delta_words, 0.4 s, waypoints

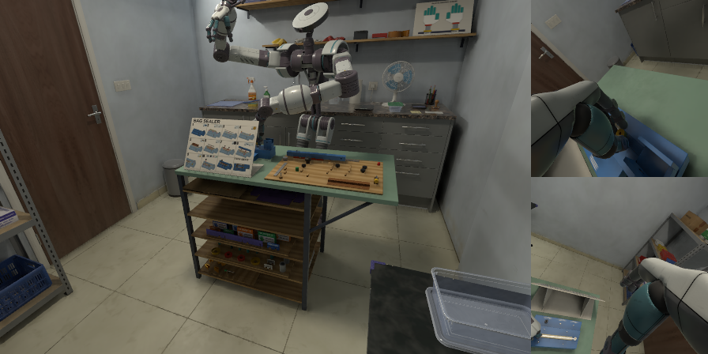R -244 -99 1715, 0 100 0, -63 0 -78, 119, tips 21 -14 152, 30 130 154, 6 130 155. L -68 480 1602, 1 100 -1, 66 -1 -75, 12, tips 21 -41 154, 34 -73 155, 8 -73 154. Base. Camera 1395, -2 41 91, 100 4 0

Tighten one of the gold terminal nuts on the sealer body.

R right 1 away 1 tipaway 0t500500500 L up 2 away 1 ccw 28 open 5t501503500i500496500m500496500 B500500500
